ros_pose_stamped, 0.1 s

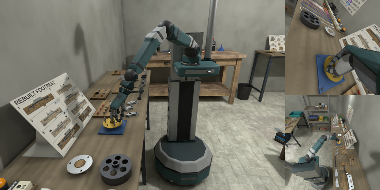R 549 -500 56, 0 0 -100, 68 -73 0, 0, tips 15 35 124, 16 56 125, 6 45 64. Base. Camera 1306 -365 508, -92 -1 -39, 1 100 -4
pose: {position: {x: 0.5485, y: -0.5002, z: 0.0562}, orientation: {x: -0.930, y: -0.367, z: 0.000, w: 0.001}}
gripper: {position: 0.0004}
thumb: {thumb_x: 0.0150, thumb_y: 0.0351, thumb_z: 0.1243}
index: {index_x: 0.0160, index_y: 0.0563, index_z: 0.1252}
middle: {middle_x: 0.0061, middle_y: 0.0446, middle_z: 0.0637}
base: {forward: 0.0000, left: 0.0000, turn_left: 0.000}

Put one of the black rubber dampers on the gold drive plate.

pose: {position: {x: 0.5485, y: -0.5002, z: 0.0520}, orientation: {x: -0.931, y: -0.366, z: 0.001, w: 0.000}}
gripper: {position: 0.0000}
thumb: {thumb_x: 0.0163, thumb_y: 0.0446, thumb_z: 0.1215}
index: {index_x: 0.0173, index_y: 0.0473, index_z: 0.1221}
middle: {middle_x: 0.0060, middle_y: 0.0445, middle_z: 0.0635}
